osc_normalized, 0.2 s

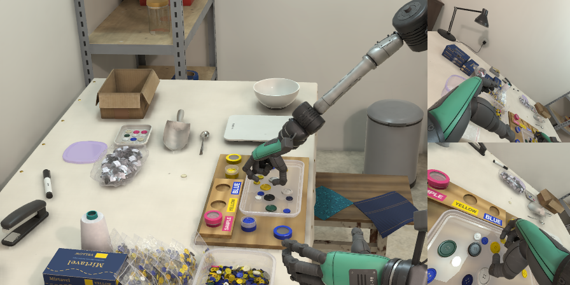R 480 -477 27, 0 1 -100, 90 -43 -1, 21, tips 17 22 107, 17 72 108, 6 44 74, -10 40 66, -21 39 59. L 436 117 274, 22 -96 -19, -97 -23 3, 96, tips 15 12 123, 21 -106 124, 4 -106 125, -13 -107 122, -28 -104 102. Camera 596 999 912, 1 -89 -46, -100 1 -4

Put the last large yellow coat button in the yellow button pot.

[-0.003, -0.002, -0.059, 0.000, 0.000, 0.000, 0.57, 0.000, 0.000, 0.000, 0.000, 0.000, 0.000, 0.000, 0.000, 0.000, 0.000, 0.000, 0.000, 0.000, 0.000, 0.000, 0.000, 0.000, 0.000, 0.000, 0.000, 0.000, -1.00, 0.000, 0.000, 0.000, 0.000, 0.000, 0.000, 0.000, 0.000, 0.000, 0.000, 0.000, 0.000, 0.000, 0.000, 0.000]
